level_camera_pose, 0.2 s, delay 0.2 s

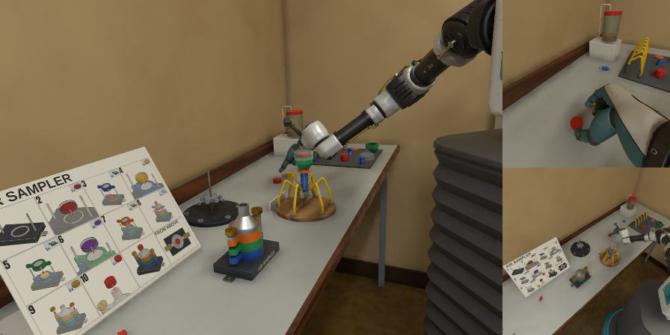R 93 397 1362, -60 79 14, 22 0 98, 32, tips 15 14 124, 15 79 125, 6 44 74, -10 40 66, -22 39 60. Base. Camera 461, -2 28 96, 100 7 0
R523599591440579514522500598032t500500500i500500500m500500500r500500500l500500500 B500500500

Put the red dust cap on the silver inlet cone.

R522603590440579514522500597032t501500501r500500501
